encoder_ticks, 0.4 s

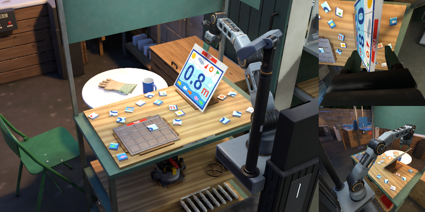R joints 6 33 50 5 84 -20, 630 -45 346, 24 6 -97, 25 -97 0, 62. Torso joints 493. Base. Camera -1133 1214 1419, 73 -38 -57, -47 -88 -1
2118,2420,2620,2107,3003,1816,62,493,0,0,2048

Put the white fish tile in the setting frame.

2217,2535,2538,2172,2896,1714,62,493,0,0,2048
